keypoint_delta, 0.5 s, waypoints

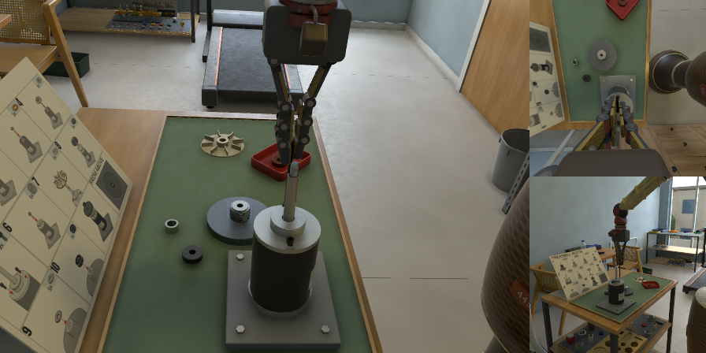R 54 308 515, 0 100 0, 100 0 6, 4. Base. Camera 568, 4 57 82, 100 -6 0

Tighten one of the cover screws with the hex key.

R494500495517501483482501517 B500500500
